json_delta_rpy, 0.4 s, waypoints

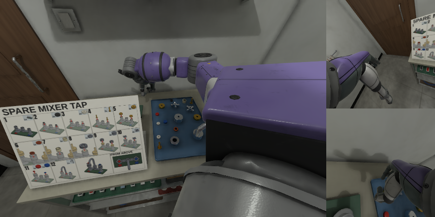R 488 -503 96, -1 3 -100, -5 -100 -3, 13, tips 17 27 107, 17 68 108, 7 43 74, -10 40 66. L 401 291 319, 0 0 -100, -100 0 0, 96, tips 15 12 123, 21 -106 124, 4 -106 125, -13 -107 122. Base. Head -60 43. Camera 123 -72 484, 37 -64 -68, -86 -51 0

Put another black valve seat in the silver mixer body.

{"right": {"position": {"x": -51.6, "y": -56.1, "z": -18.4}, "rotation": {"roll": -1.0, "pitch": -0.2, "yaw": -25.4}, "thumb": {"thumb_x": 0.3, "thumb_y": 0.3, "thumb_z": 0.0}, "index": {"index_x": -0.1, "index_y": -0.7, "index_z": -0.1}, "middle": {"middle_x": 0.0, "middle_y": -0.1, "middle_z": 0.0}, "ring": {"ring_x": 0.0, "ring_y": 0.0, "ring_z": -0.2}}, "left": {"position": {"x": 0.1, "y": 0.1, "z": 0.0}}, "base": {"forward": 0.1, "left": 0.1, "turn_left": 0.0}, "head": {"pan": 0.1, "tilt": 0.0}}
